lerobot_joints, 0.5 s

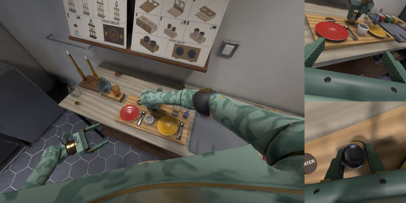R joints 55 4 -98 50 62 -75 -55, 507 -104 49, 31 -24 -92, -61 -79 1, 38. L joints -8 31 -11 77 143 -72 93, 344 216 119, 41 -89 -19, -89 -43 12, 110. Torso joints 547. Base. Camera 89 -12 724, 56 -10 -82, -17 -98 0
{"right_j1.pos": 55.5, "right_j2.pos": 4.5, "right_j3.pos": -98.2, "right_j4.pos": 50.0, "right_j5.pos": 62.3, "right_j6.pos": -75.4, "right_j7.pos": -54.9, "right_grip.pos": 35, "left_j1.pos": -8.4, "left_j2.pos": 31.1, "left_j3.pos": -10.8, "left_j4.pos": 77.3, "left_j5.pos": 142.7, "left_j6.pos": -71.6, "left_j7.pos": 93.1, "left_grip.pos": 100, "t1.pos": 547.1, "forward.pos": 0.0, "left.pos": 0.0, "turn_left.pos": 0.0}

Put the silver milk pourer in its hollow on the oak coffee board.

{"right_j1.pos": 54.7, "right_j2.pos": 3.5, "right_j3.pos": -98.4, "right_j4.pos": 47.6, "right_j5.pos": 61.4, "right_j6.pos": -73.4, "right_j7.pos": -56.1, "right_grip.pos": 30, "left_j1.pos": -8.5, "left_j2.pos": 31.1, "left_j3.pos": -10.8, "left_j4.pos": 77.2, "left_j5.pos": 142.8, "left_j6.pos": -71.6, "left_j7.pos": 93.1, "left_grip.pos": 100, "t1.pos": 547.2, "forward.pos": 0.1, "left.pos": -0.1, "turn_left.pos": 0.0}
